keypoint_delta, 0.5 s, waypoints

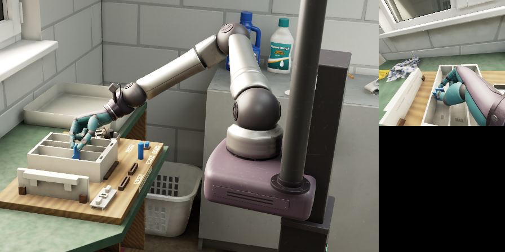R -307 698 1480, -25 67 -70, -95 -2 31, 0, tips 15 37 124, 16 58 125, 7 45 63, -10 43 55, -22 42 51. Base. Camera 819, 2 39 92, 100 -4 0

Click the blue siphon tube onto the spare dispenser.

R583449532552555561503554571t500482500i499517500m499499510r500497508l500498507 B500500500
